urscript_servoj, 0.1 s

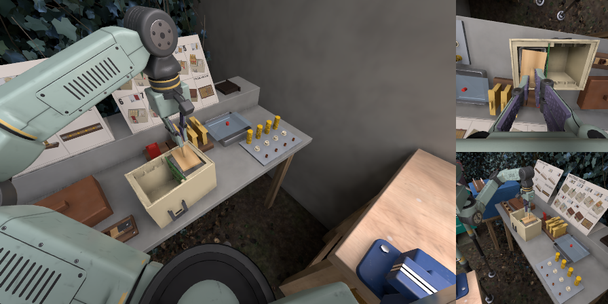R joints -64 108 63 113 62 107 94, 610 17 236, 0 0 -100, -48 88 0, 10. Torso joints 618. Base. Camera 233 -21 548, 66 -18 -73, -26 -96 0
servoj([-1.1116, 1.8867, 1.0916, 1.9714, 1.0740, 1.8609, 1.6352])
rq_move(235)
set_torso([0.618])
set_base([0.000, 0.000, 0.0000])

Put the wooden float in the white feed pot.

servoj([-1.1211, 1.8922, 1.0982, 1.9710, 1.0659, 1.8467, 1.5753])
rq_move(239)
set_base([0.000, 0.000, -0.0001])
